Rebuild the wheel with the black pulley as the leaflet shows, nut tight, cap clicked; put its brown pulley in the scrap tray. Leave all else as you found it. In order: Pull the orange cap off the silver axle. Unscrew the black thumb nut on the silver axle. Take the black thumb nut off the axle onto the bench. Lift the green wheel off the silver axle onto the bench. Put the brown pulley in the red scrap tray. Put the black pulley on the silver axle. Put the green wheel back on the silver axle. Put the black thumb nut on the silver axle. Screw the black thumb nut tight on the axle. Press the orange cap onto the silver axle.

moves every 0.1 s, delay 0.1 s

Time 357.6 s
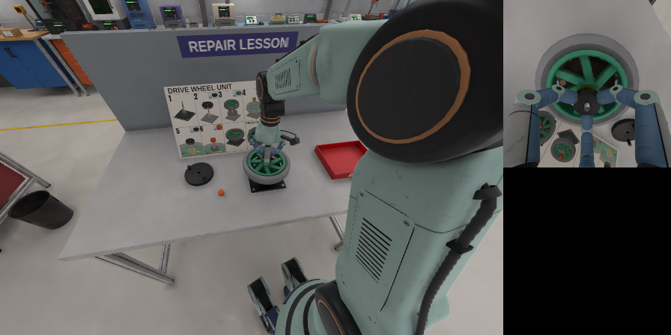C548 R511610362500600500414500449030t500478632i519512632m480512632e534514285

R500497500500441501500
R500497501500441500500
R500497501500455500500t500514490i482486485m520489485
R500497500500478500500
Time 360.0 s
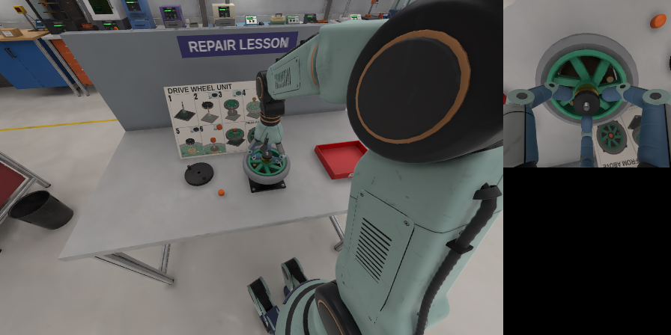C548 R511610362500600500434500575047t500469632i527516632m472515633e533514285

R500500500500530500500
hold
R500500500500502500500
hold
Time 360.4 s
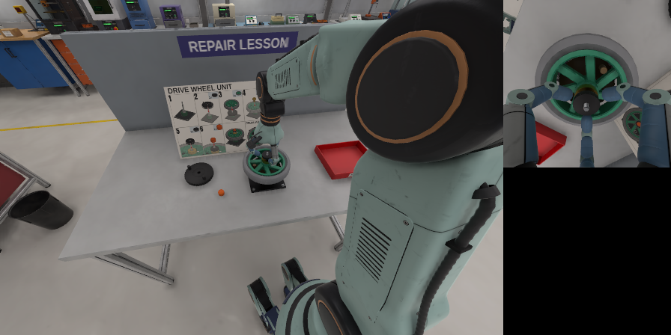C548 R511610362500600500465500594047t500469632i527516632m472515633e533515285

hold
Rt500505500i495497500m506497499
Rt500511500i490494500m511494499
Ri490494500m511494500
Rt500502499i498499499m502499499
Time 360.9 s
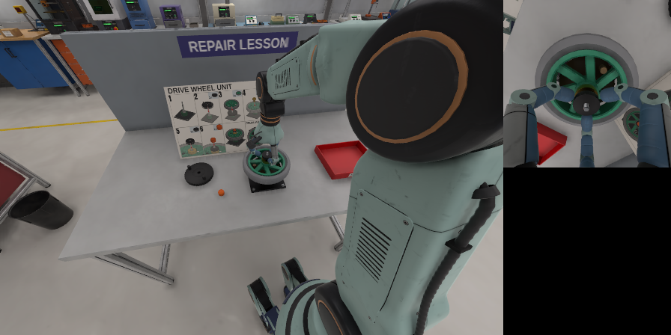C548 R511610362500600500465500594037t500474633i523514632m477513632e533515285

Rt500507495i492495493m508495493
Rt500513491i484491487m516491486
R500500500500496500500t500515490i481489485m519489485
R500499500500477500500t500514492i483490488m518489487
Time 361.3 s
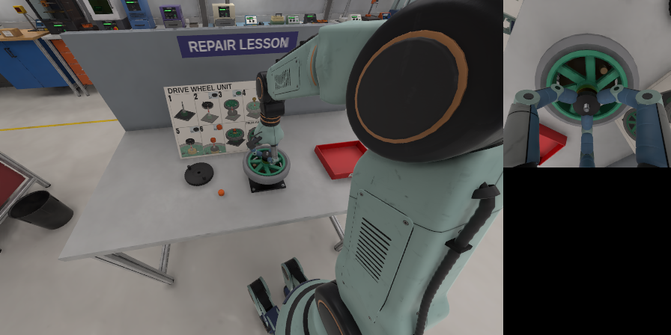C548 R511610362500600500465500594031t500476632i520512631m480512631e533515285

R501498501500457500500
R501497501500449500500
R500497501500448501500
R500498501500446501500
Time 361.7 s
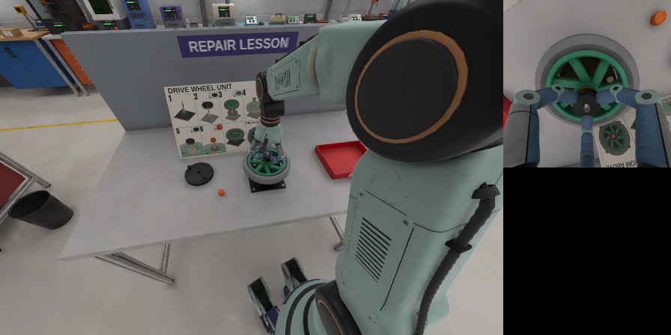C548 R511610362501600500423501563030t500477631i520511631m480511631e534515285

R500497501500447500500
R500497501500447500500
R500497501500447501500
R500497501500447501500
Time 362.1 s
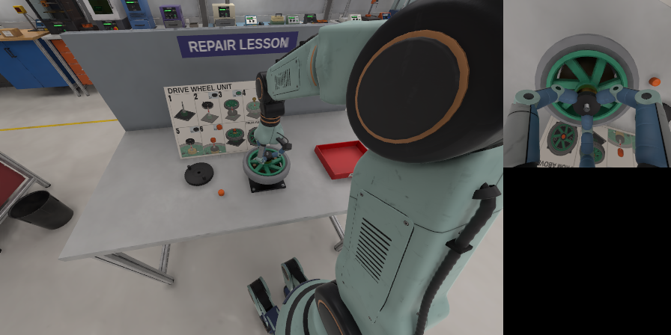C548 R511610362500600500401500487030t500477632i520511631m481511631e534515285

R500497501500446500500
R500496501500447500500
R500496501500447500500
R500498500500448500500
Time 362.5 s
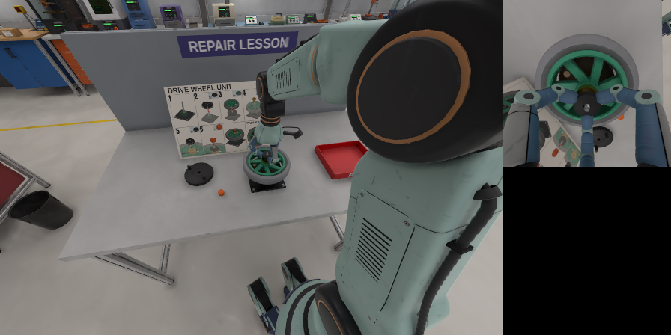C548 R511610362500600500433500426030t500477631i520511631m480512631e534514285

R500500500500450501500i482492488
R500500500500469501500
R500500500500490500500
hold
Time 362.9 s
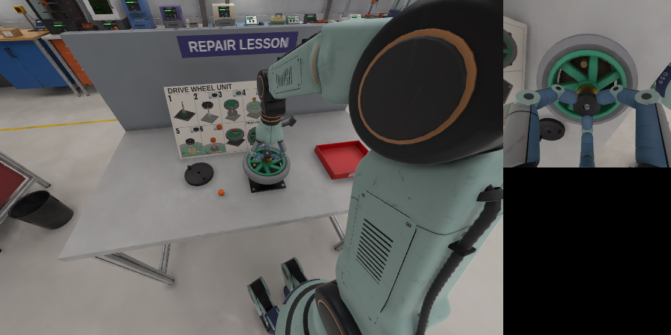C548 R511609362500600500503500400030t500477631i520512630m480512631e534514284

hold
R500494500
R500488500
R500486500
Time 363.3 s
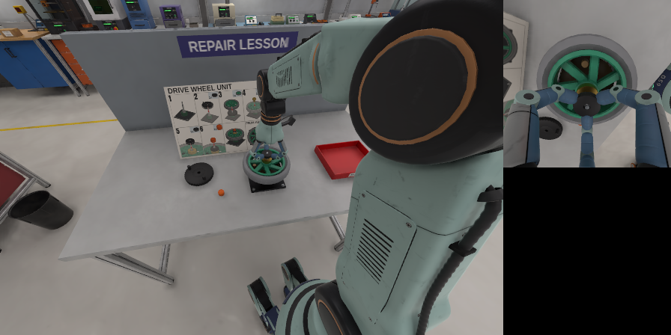C548 R511608362500600500505500400030t500477631i519512630m480512631e534514284

R501486501500501500500
R509490506500505500500
R520496511499510500500
R533503518499516500500t500514491i483492489m517488487
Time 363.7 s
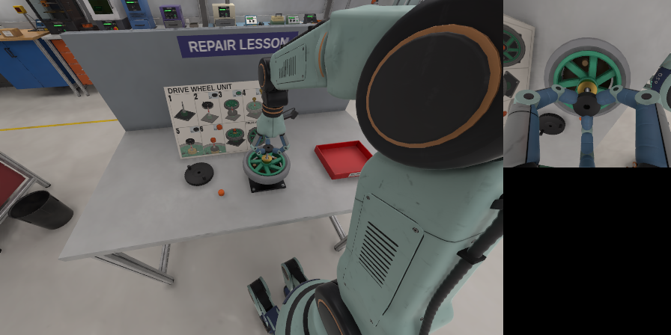C548 R513603363500600500501500400030t500477631i519512630m480511631e535514283

R543509523500521499500
R547517526500523499500
R547523525500523500500
R545530524501522500500
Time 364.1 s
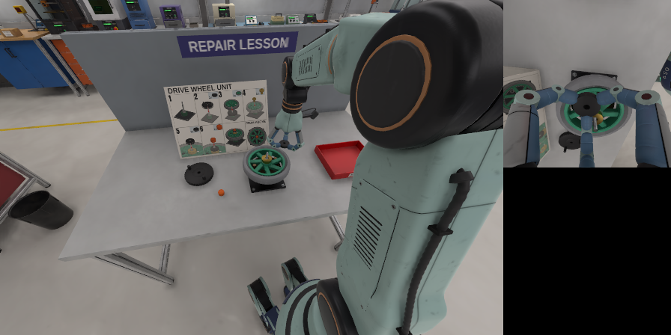C548 R530606372500600499473499404030t500477631i519512630m480511631e536516291

R541536522501520499500
R533542518501517499500
R527548515501514499500
R517544509501509499500
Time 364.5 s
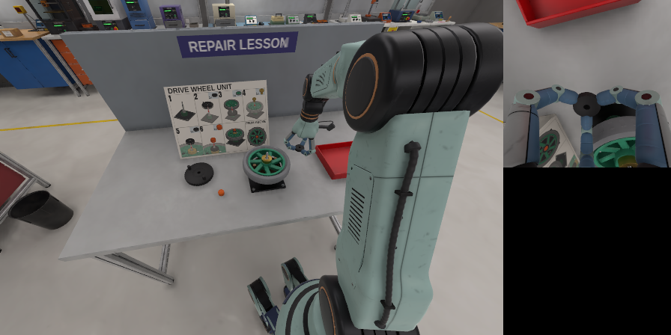C548 R548622382499600499445499417030t500477631i519512630m479511631e541523304

R508538504t500513492i484491490m518489487
R503527501501502499500
R501516500500501500500
R500508500500500500500
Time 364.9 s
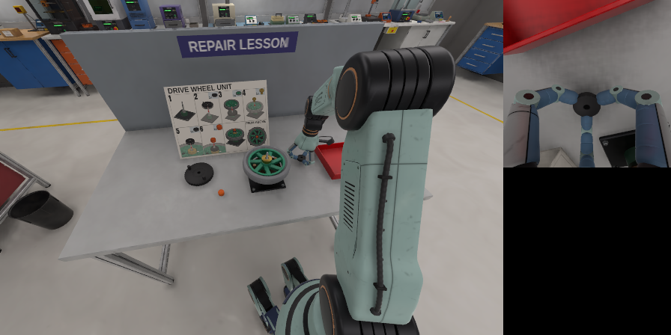C548 R553638385500600500438500422030t500477631i519512630m480511631e543529312

hold
hold
R499501500
R500502500
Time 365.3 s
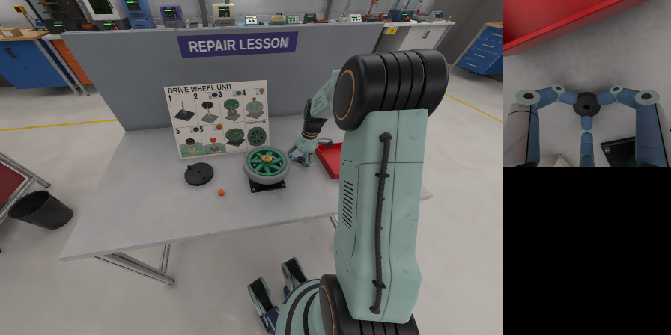C548 R553640385500600500437500422030t500477631i519512630m480511631e543530313

R500502500
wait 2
R500501500t500507497i491495496m510494495
R500500500t500500501i499500500m501500500
Rt500498500i501501500m499501500
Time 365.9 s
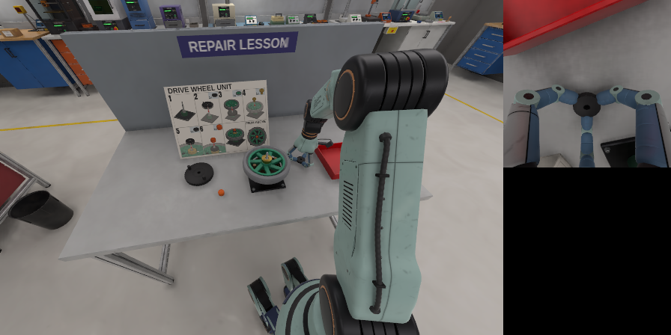C548 R553640385500600500437500422030t500477631i519512631m480511631e543530313

R500500500t500496500i503502500m497501500
R500498500t500492501i509505504m492504504
R499493500t500484512i518509515m483510515
R497479499502502500500t500471515i529516515m471517515
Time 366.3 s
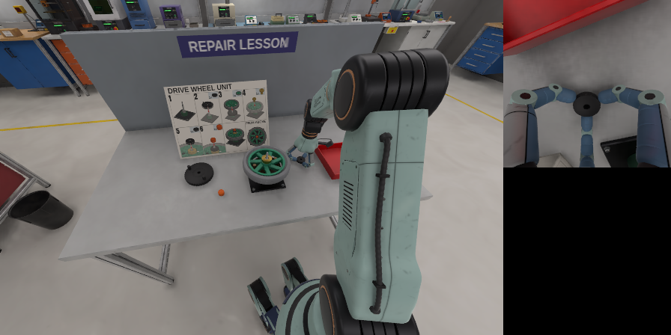C548 R553640385500600500437500422036t500474631i522514631m477513631e543529313

R493463497505504500500t500467511i529516509m472517509
R486451493510508501500t500466505i529517503m471517503
R480446489514512502500t500473501i522513500m478513500
R473446486517515504500t500483499
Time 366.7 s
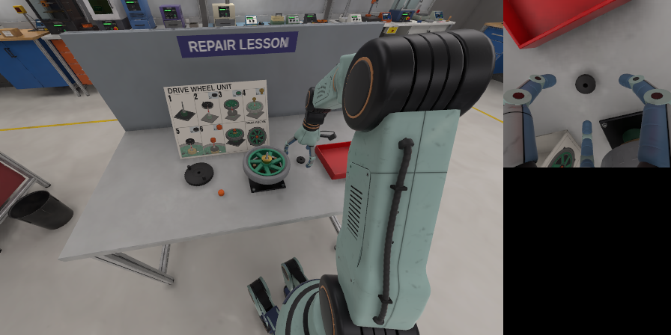C548 R549625383500600508432506427116t500435647i557533648m443533648e541522302

R467449484519518507500m495503499
R461456482516522511500
R456464481511525514500
R451475480500527514500
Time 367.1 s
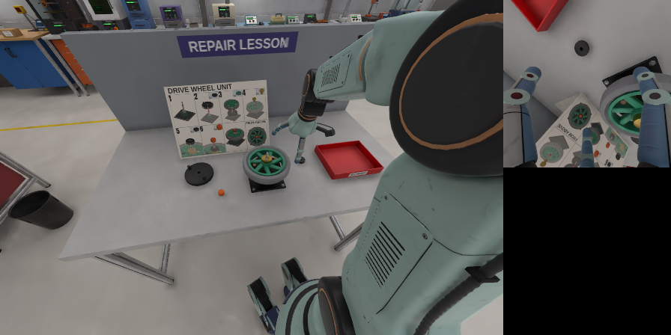C548 R535603377496594535414514452142t500418646i571541647m429541647e538511275

R447484479489528513500
R452496483480526508500
R457504486475524503500
R465509489476520499500
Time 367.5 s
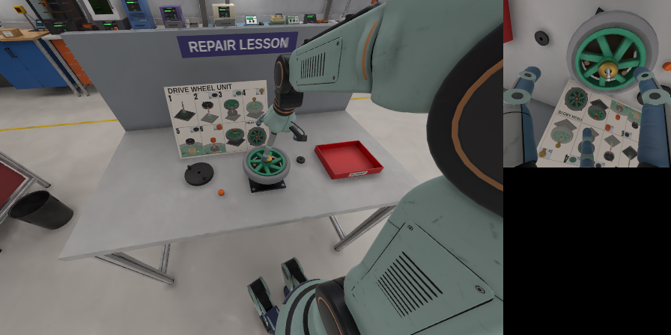C548 R514595368494596527401496490142t500418646i571541647m429541647e538510271

R474511492481515496500
R486510495489508497500
R495507499
R500503500
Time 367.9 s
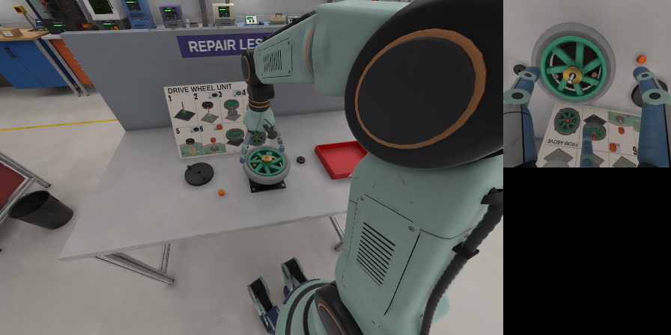C548 R502599363501600501401501515142t500418646i571541647m429541647e533514284

R501502500
hold
hold
hold
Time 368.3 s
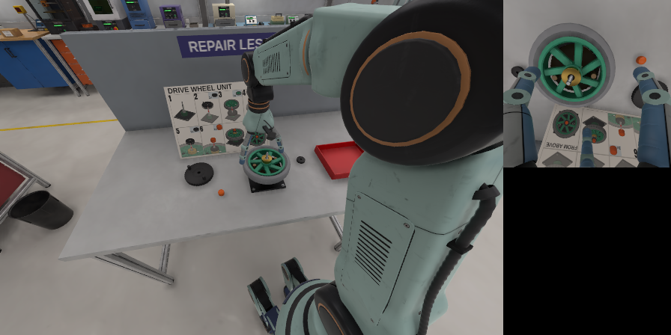C548 R502600363500600500401500514142t500418646i571541647m429541647e532515285

R500515500500502500500
R500530501499504500500
R499534502500503500500
R500532501500502500500
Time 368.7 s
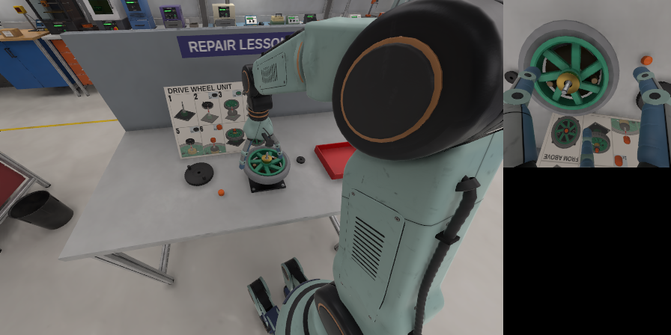C548 R502609364500600500402500518142t500418646i571541647m429541647e531516287

R500523499
R500513500
R500505500
hold
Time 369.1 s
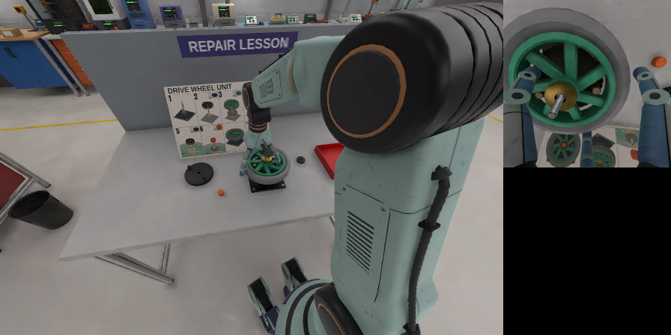C548 R502617364500600499402500519142t500418646i571541647m429541647e530517291

hold
R500500500t500513500i490494500m510494500
hold
Rt500511500i491495499m509495499
Rt500501500i499499499m505497499
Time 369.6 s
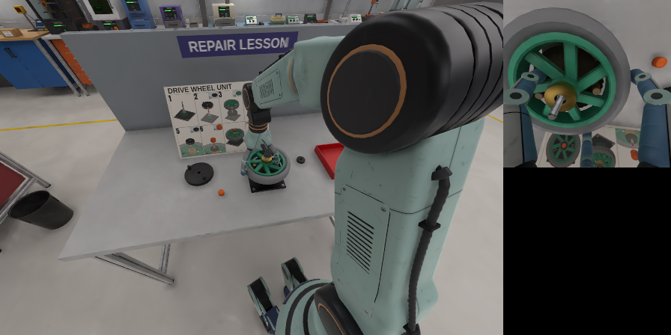C548 R502617364500600500402500519129t500428647i563537647m437536647e530517291

Rt500506503i488492503m513492503
Rt500519504i472483503m528484503
Rt500530502i460477499m539477500
Ri463479499m537477499
